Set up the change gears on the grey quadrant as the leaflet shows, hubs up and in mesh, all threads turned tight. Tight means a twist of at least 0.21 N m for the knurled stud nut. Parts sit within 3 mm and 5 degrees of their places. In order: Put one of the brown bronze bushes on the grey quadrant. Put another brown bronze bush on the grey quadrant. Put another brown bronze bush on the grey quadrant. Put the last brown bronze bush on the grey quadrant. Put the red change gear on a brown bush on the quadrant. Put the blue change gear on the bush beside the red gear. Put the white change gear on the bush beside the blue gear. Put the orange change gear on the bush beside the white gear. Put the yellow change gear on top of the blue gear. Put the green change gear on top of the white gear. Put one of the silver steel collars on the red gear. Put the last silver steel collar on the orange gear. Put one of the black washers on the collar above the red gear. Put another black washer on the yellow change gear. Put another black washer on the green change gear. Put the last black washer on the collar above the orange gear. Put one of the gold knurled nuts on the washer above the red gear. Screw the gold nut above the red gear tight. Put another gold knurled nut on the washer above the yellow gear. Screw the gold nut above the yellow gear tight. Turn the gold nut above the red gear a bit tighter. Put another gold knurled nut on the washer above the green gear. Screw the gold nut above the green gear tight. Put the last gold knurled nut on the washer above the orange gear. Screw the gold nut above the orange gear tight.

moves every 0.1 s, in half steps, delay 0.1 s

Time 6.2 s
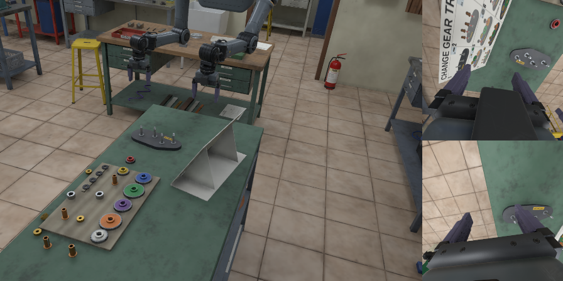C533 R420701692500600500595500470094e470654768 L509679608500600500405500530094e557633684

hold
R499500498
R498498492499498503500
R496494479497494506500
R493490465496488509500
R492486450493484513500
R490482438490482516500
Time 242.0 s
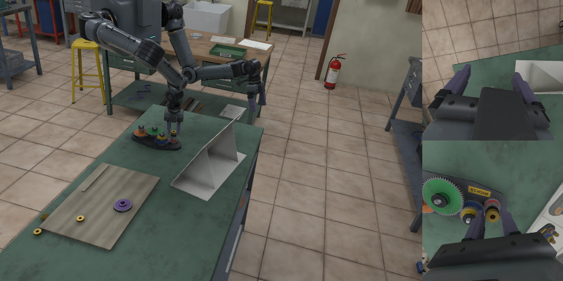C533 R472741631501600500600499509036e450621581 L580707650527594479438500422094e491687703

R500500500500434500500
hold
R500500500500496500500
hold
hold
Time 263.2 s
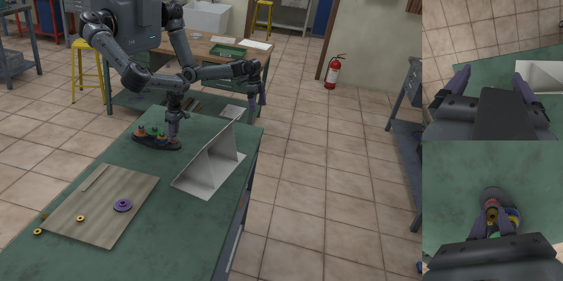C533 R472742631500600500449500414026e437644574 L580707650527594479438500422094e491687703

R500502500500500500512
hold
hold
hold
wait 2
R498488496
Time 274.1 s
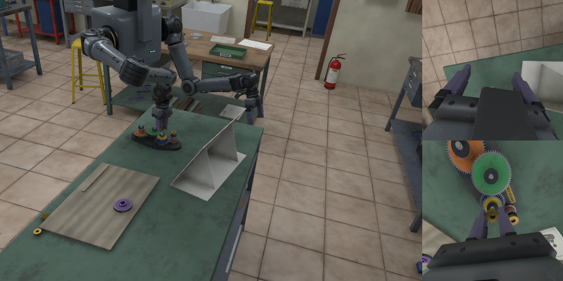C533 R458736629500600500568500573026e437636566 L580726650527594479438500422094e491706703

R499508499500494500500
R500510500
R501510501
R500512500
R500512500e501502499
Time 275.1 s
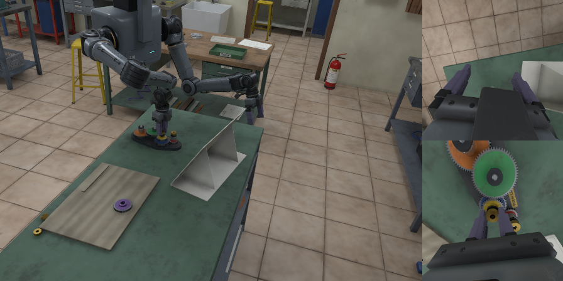C533 R457741629500600500563500578026e438638567 L580726650527594479438500422094e491706703

hold
hold
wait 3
R500500500501550499500
R500500500501600499500
R500500500500614500500
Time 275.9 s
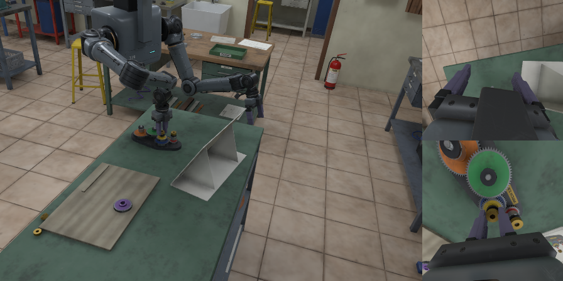C533 R457741629500600500582500558026e437639566 L580726650527594479438500422094e491706703

R500500500500614500500
R500500500500616500500e503496503
R500500500500616500500
R500500500500616500500e497508500
R500500500500618500500e504494504
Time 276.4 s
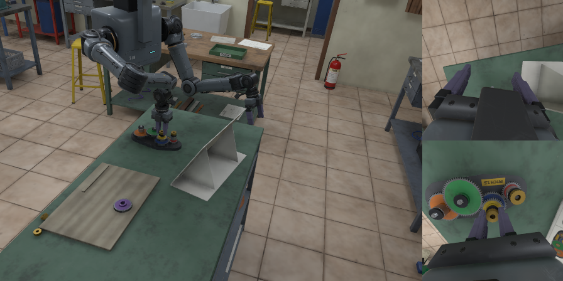C533 R458741629500600500588500453026e436642565 L580726650527594479438500422094e491706703

R500500500500618500500
R500500500500616500500e496510499
R500500500500616500500e503496503
R500500500500616500500e504490501 L500500500
R500500500500616500500
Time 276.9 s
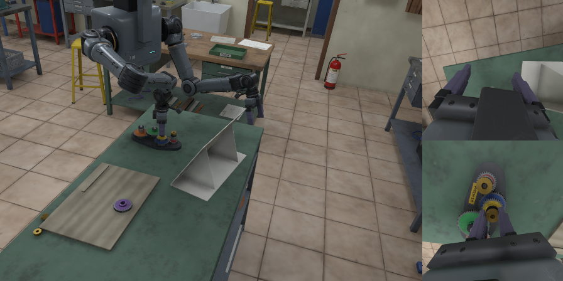C533 R458741629500600500496500400026e436642565 L580726650527594479438500422094e491706703

R500500500500618500500e503496503
R500500500500618500500e506492505
R500500500500616500500
R500500500500616500500e500500500
R500500500500616500500e504492501
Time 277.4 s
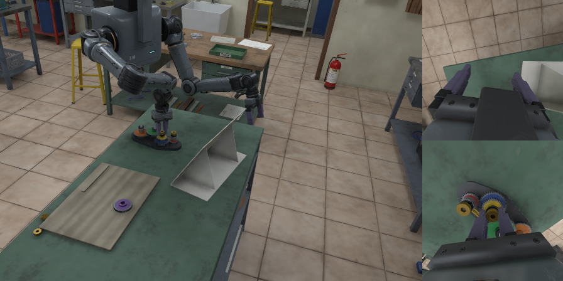C533 R458741629500600500408500460026e435643565 L580726650527594479438500422094e491706703

R500500500500616500500
R500500500500618500500e499502499
R500500500500618500500e503490500
R500500500500608500510
R500500500500568500500
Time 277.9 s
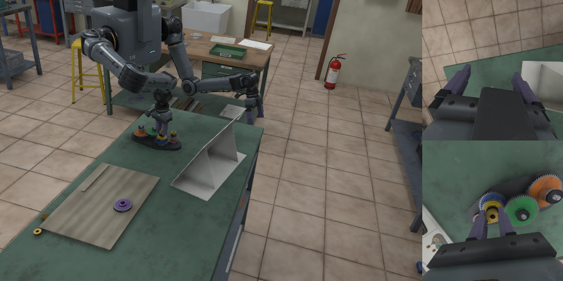C533 R457741629500600500423500564026e436642566 L580726650527594479438500422094e491706703

hold
hold
R500500500500500500500
hold
R500500500500492500500
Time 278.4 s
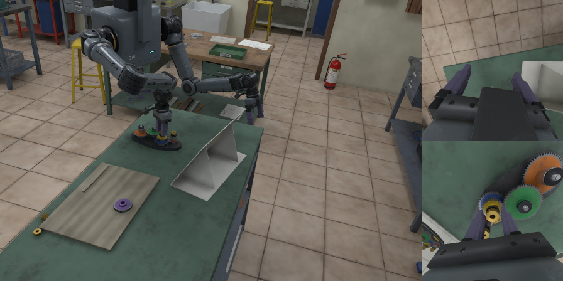C533 R458741629500600500438500578036e435644565 L580726650527594479438500422094e491706703

R500500500500450500500e506488503
R500500500500406500500
R500500500500386500500e512474505
R500500500500384500500
R501500499500384500500
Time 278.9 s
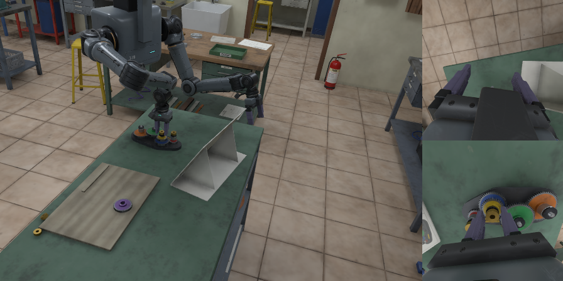C533 R458741629500600500402500519036e437640566 L580726650527594479438500422094e491706703

R500500500500382500500e512474508
R500500500500384500500
R500500500500384500500
R500500500500384500500e515472510
R500498500500384500500
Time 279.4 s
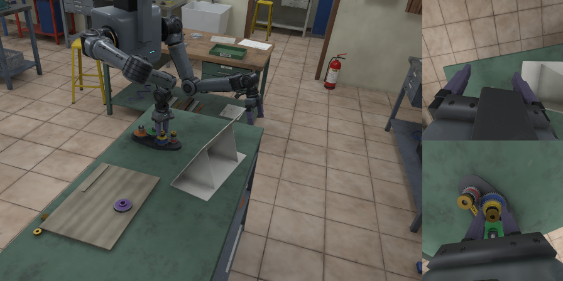C533 R457741629500600500440500420036e440634568 L580726650527594479438500422094e491706703

R500500500500384500500
R500500500501384501500e511476512
R500500500500382500500
R501500499500384500500e514470518
R500500500500384500500
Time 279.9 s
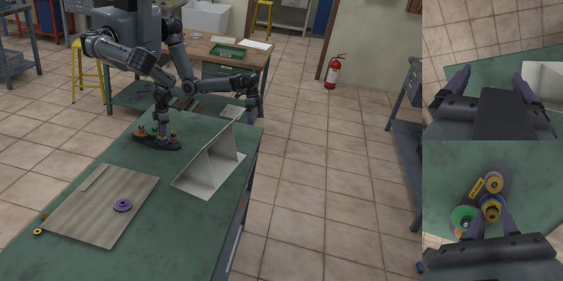C533 R458741629500600500546500411036e443626572 L580726650527594479438500422094e491706703

R500498500500382500500e505488507
R499498501500384500500e500498500
R500500500500384500500
R500502500500384500500e500500500
R501500501500384500500
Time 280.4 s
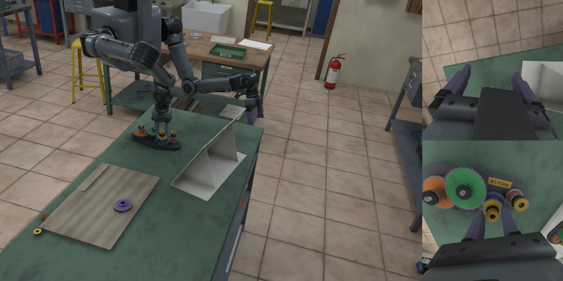C533 R458741629501600500600499503036e446622575 L580726650527594479438500422094e491706703

R500500500500384500500
R500500500500392500463
R500500500499434501500
R500498500499476501500
hold
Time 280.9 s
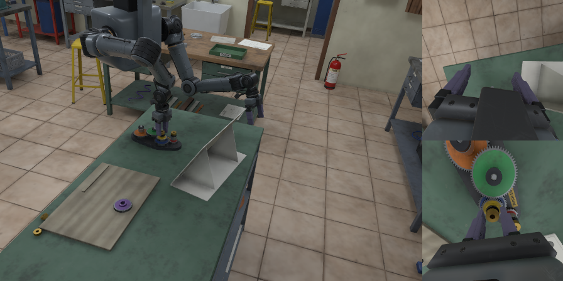C533 R458741629500600500563500577028e447618578 L580726650527594479438500422094e491706703

R500500500
hold
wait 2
R500500500500550500500
R500500500500600500500
R500500500501616499500
